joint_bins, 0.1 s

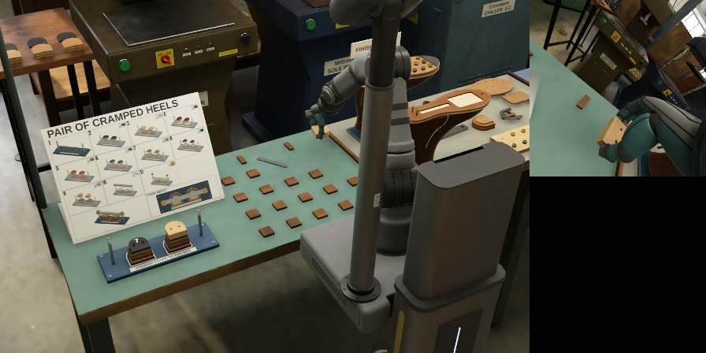R joints 18 21 10 113 -21 10 20, 534 -65 81, 0 0 -100, 98 -18 0, 41, tips 13 13 105, 17 66 105, 3 67 105. Torso joints 522. Base. Camera -924 786 1133, 74 -34 -59, -43 -90 -2

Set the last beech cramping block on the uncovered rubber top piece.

136 119 144 134 140 131 113 84 128 126 129 128 130 129 128 129 129 128 128 128 128
